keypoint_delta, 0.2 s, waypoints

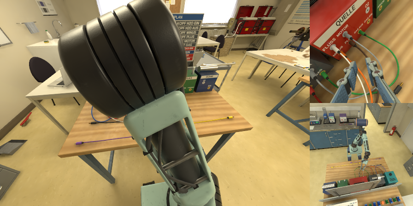R -14 403 574, 26 82 50, 88 1 -48, 25. Base. Head -9 41. Camera 547, 0 66 75, 100 0 0

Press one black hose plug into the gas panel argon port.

R496508489522502492514502480 B500500500 E501500
